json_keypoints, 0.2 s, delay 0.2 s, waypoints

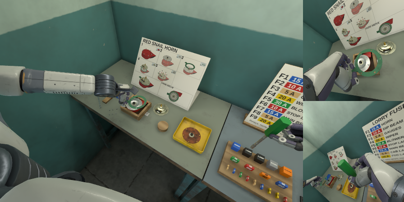R 474 -220 261, 8 95 -31, 100 -8 0, 11, tips 15 29 124, 15 65 125, 7 45 63, -10 43 56, -22 42 51. L 501 339 113, 0 -4 -100, -97 -24 1, 4, tips 18 -33 107, 18 -58 108, 6 -44 66, -10 -42 59, -22 -40 54. Base. Head 24 48. Camera 122 32 645, 61 27 -74, 41 -91 0
{"right": {"points": [465.0, -334.0, 298.6, 458.8, -219.0, 261.5, 489.8, -221.6, 261.4], "thumb": [14.9, 28.8, 123.9], "index": [15.2, 64.7, 125.3], "middle": [6.9, 45.0, 63.1], "ring": [-10.0, 43.1, 55.9], "little": [-22.0, 42.0, 50.5]}, "left": {"points": [501.3, 343.5, 232.9, 489.9, 336.1, 113.1, 512.9, 341.8, 112.9], "thumb": [18.2, -32.8, 106.7], "index": [18.4, -58.5, 108.1], "middle": [6.3, -44.4, 66.4], "ring": [-9.6, -41.8, 59.3], "little": [-21.5, -40.5, 53.6]}, "base": [0.0, 0.0, 0.000], "head": [0.420, 0.838]}

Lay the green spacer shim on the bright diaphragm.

{"right": {"points": [465.3, -333.6, 298.9, 464.6, -219.1, 261.8, 484.5, -220.7, 261.8], "thumb": [16.4, 39.9, 121.0], "index": [17.0, 51.9, 121.2], "middle": [6.9, 45.1, 63.2], "ring": [-10.1, 43.3, 55.8], "little": [-21.6, 42.1, 50.4]}, "left": {"points": [558.6, 391.6, 229.8, 548.1, 385.2, 110.0, 568.0, 383.7, 110.0], "thumb": [17.7, -35.1, 104.1], "index": [19.2, -54.0, 105.8], "middle": [6.3, -43.5, 67.2], "ring": [-9.7, -41.9, 59.2], "little": [-21.3, -40.5, 53.5]}, "head": [0.418, 0.837]}
